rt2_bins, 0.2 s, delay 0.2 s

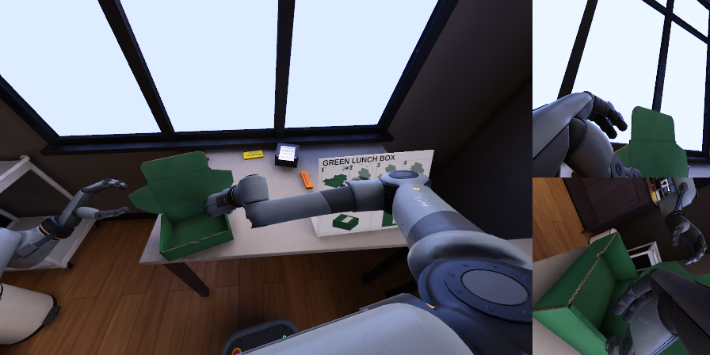R 511 47 892, 49 3 -87, -1 100 4, 28, tips 16 25 124, 26 70 125, 6 69 125, -15 69 121. L 550 317 1003, 18 -92 -34, -80 7 -60, 52, tips 17 -12 124, 27 -81 125, 6 -81 124, -16 -81 121. Base. Head -14 46. Camera 128 -20 1428, 67 -17 -72, -25 -97 0

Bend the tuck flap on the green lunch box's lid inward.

0 129 148 127 136 144 109 182 128 132 128 128 127 128 128 127 127 128 127 128 128 128 128 128 128 128 116 128 128 128 128 128 128 128 128 128 128 128 128 128 128 128 128 128
